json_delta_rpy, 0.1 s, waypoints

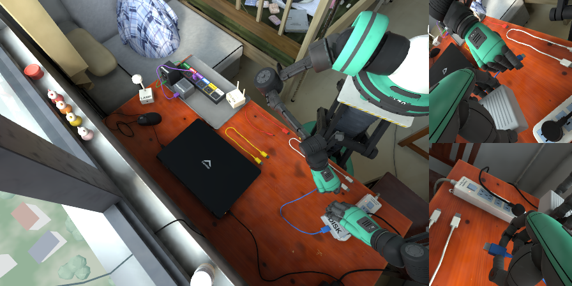R 434 -68 66, -8 13 -99, 49 87 8, 5, tips 18 33 107, 19 60 108, 6 45 63, -10 43 55, -22 42 51. L 547 6 136, 0 1 -100, 56 83 1, 69, tips 14 -10 124, 21 -93 125, 4 -94 125, -13 -94 121, -28 -89 109. Base. Camera 785 -310 878, -34 -23 -91, -49 87 -3

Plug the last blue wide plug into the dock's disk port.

{"right": {"position": {"x": 14.2, "y": -38.1, "z": 27.0}, "rotation": {"roll": -3.6, "pitch": -14.8, "yaw": 7.8}, "grip": 0.00, "thumb": {"thumb_x": 0.0, "thumb_y": 7.0, "thumb_z": -3.9}, "index": {"index_x": 1.1, "index_y": -8.2, "index_z": -4.3}, "middle": {"middle_x": 0.0, "middle_y": -0.2, "middle_z": 0.6}, "ring": {"ring_x": -0.6, "ring_y": -0.7, "ring_z": 0.6}, "little": {"little_x": 0.5, "little_y": -0.6, "little_z": 1.0}}, "left": {"position": {"x": -2.3, "y": -38.0, "z": 13.8}, "rotation": {"roll": -0.4, "pitch": -0.3, "yaw": 5.8}, "grip": 0.56, "thumb": {"thumb_x": 5.3, "thumb_y": -59.0, "thumb_z": -24.0}, "index": {"index_x": -0.6, "index_y": 36.5, "index_z": -3.8}, "middle": {"middle_x": 1.0, "middle_y": 20.4, "middle_z": -2.0}, "ring": {"ring_x": 0.0, "ring_y": 9.7, "ring_z": 0.3}, "little": {"little_x": 0.0, "little_y": 0.1, "little_z": 0.0}}, "base": {"forward": -0.3, "left": -0.1, "turn_left": 0.0}}
